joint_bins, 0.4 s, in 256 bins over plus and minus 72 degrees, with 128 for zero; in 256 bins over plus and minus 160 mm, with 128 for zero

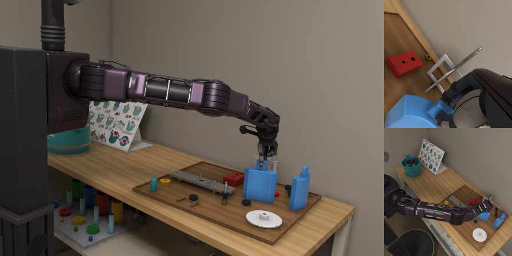R joints 84 63 -106 53 124 -39 -37, 566 -471 150, 0 0 -100, 98 21 0, 10, tips 13 27 105, 20 49 106, 6 50 106, -8 34 55, -18 33 50. Torso joints 740. Base. Camera -652 -885 547, 84 49 -22, 52 -85 7

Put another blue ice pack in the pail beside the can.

134 130 127 132 123 125 133 0 129 142 122 127 123 126 127 120 125 128 128 126 128 129 125 128 128 128 128
